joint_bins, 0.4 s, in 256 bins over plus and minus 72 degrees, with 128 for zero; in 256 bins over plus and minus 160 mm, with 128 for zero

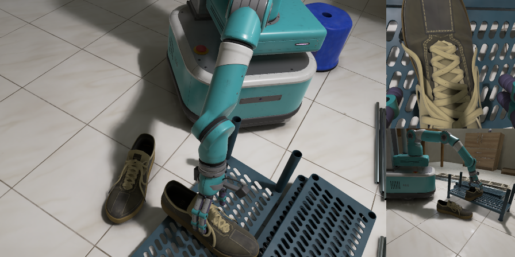R joints 31 84 51 14 36 -10, 573 -254 145, 34 3 -94, 63 -75 21, 91, tips 0 -54 122, 10 52 123, -10 52 123. Torso joints 8. Camera 941 -470 881, -64 24 -73, 24 96 10

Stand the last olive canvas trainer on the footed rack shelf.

123 99 152 119 138 133 223 128 128 128 128 128 128 128 128 128 128
